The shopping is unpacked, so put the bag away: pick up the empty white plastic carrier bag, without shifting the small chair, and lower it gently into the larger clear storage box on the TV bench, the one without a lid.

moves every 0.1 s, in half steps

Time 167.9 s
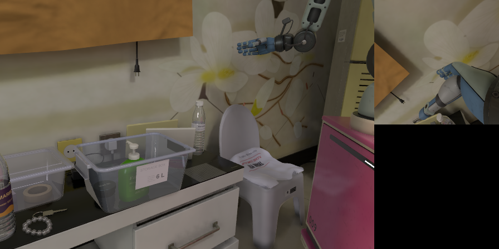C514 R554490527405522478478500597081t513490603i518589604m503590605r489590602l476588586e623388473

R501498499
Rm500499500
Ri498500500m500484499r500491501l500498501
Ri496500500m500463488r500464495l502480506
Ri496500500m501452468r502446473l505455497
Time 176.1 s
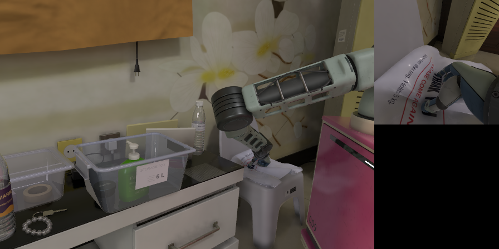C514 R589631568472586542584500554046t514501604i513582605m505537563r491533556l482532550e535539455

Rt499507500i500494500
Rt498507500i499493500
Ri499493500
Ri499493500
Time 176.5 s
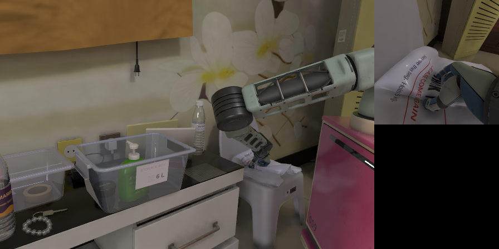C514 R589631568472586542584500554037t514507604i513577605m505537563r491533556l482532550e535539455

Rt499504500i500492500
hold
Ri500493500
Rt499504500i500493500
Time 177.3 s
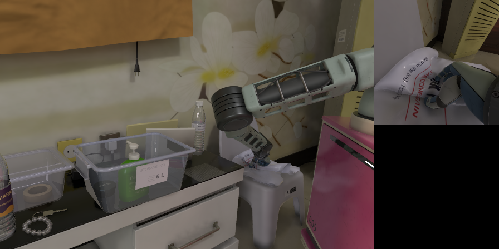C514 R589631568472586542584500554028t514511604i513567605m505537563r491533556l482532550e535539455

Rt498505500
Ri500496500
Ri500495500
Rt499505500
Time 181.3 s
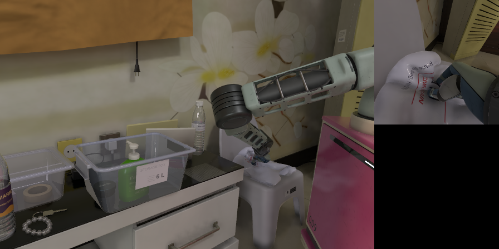C514 R589626568471586542583501556000t514528605i514543605m505538553r492535548l482534543e534537454

R501428499501490499500
R500414500500488500500
R500400500500488500500r499501500
R500392500500486500500e484450493
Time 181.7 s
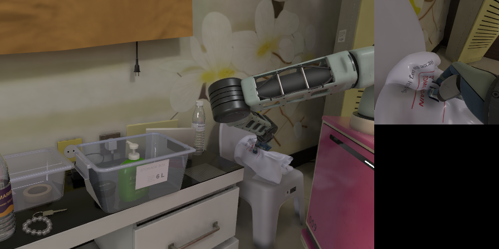C514 R589608568468586539578500563000t514528605i514542605m505538553r492536547l482535542e532531451

R500390497500486500500
R500388497500486500500
R497394494500486500500
R496404493500488500500
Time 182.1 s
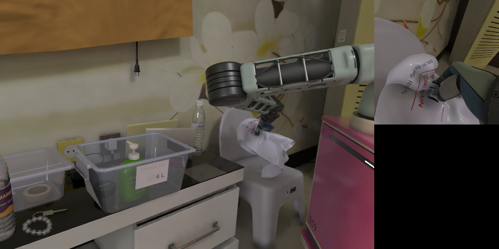C514 R588585567464587535571500571000t514528605i514542605m505538553r491536547l482535542e528519450

R494422492500490500500
R496442493500492500500
R499466496
R500484497501498501500
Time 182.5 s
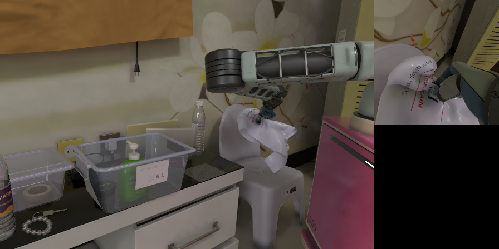C514 R587572566463587533567500575000t514528605i514542605m505538553r491536547l482535542e527511449

hold
hold
hold
hold
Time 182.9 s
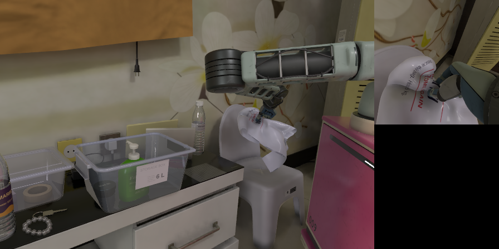C514 R587572566462586533566500575000t514528605i514542605m505538553r491536547l482535542e527511449

hold
hold
hold
hold
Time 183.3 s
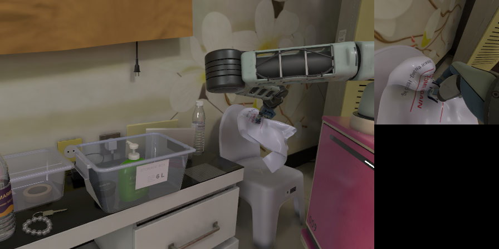C514 R587572566462586533566500575000t514528605i514542605m505538553r491536547l482535542e527511449

hold
hold
hold
hold
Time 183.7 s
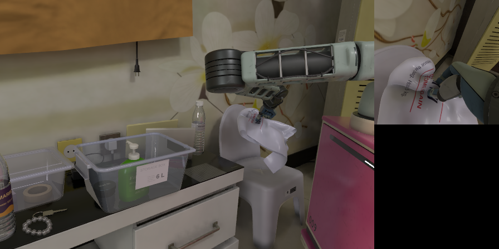C514 R587572566462586533566500575000t514528605i514542605m505538553r491536547l482535542e527511449

hold
hold
hold
hold
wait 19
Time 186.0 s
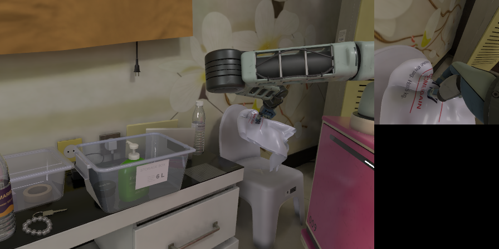C514 R587572566462586533566500575000t514528605i514542605m505538553r491536547l482535542e527511449

hold
hold
hold
hold
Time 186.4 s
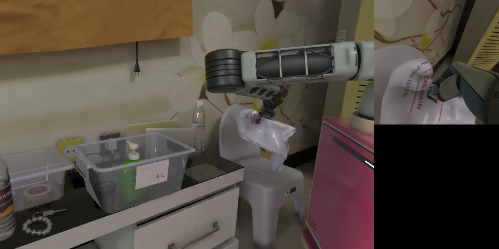C514 R587572566462586533566500575000t514528605i514542605m505538553r491536547l482535542e527511449

hold
hold
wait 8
R500484497500498500500
R497468494500496500500
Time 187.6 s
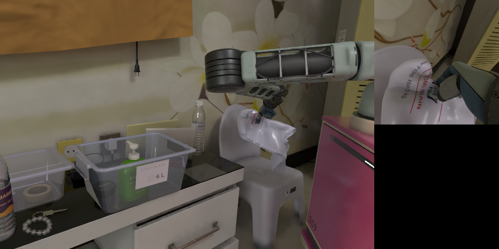C514 R587571565462586533566500575000t514528605i514542605m505538553r491536547l482535542e527510448

R494444492500492500500
R493426487500490500500
R489408480500488500500
R484394476500486500500
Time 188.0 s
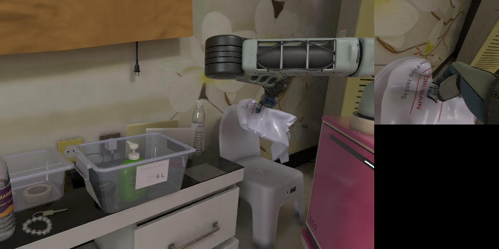C514 R585556563460586530560500580000t514528605i514542605m505538553r491536547l482535542e526499446

R480390472500486500500
R480396469500486500500e503420463
R477396463500486500500e507420456
R476400462500486500500e511420449
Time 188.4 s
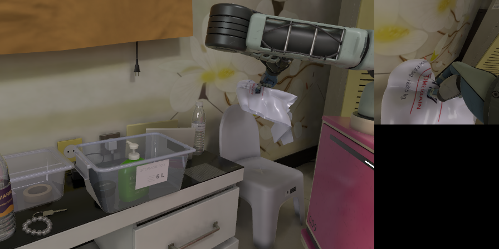C514 R581535557457587526552500585000t514528605i514542605m505538553r491536547l482535542e527480438

R472402458500486500500e515420442
R467402453500486500500e521422433
R463408449500486500500e525430426
R460414446500486503500e528440421
